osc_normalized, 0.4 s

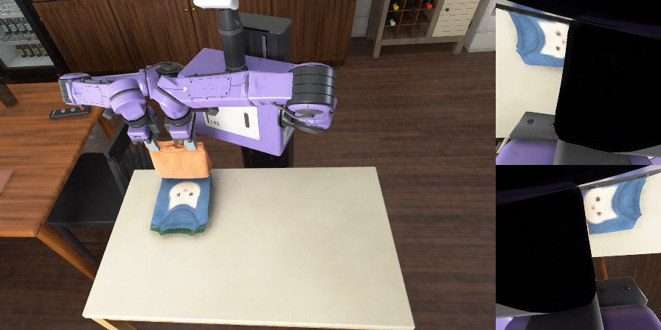R 315 -154 214, -13 -5 -99, 91 38 -14, 7. L 272 -50 215, -13 -5 -99, -92 -37 14, 6. Base. Camera 776 441 894, -55 -34 -76, -43 90 -9

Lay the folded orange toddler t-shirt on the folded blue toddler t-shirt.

[0.118, 0.049, -0.065, -0.054, 0.127, 0.001, 1.00, 0.119, 0.050, -0.061, -0.049, 0.124, -0.001, 1.00, 0.000, 0.000, 0.000]
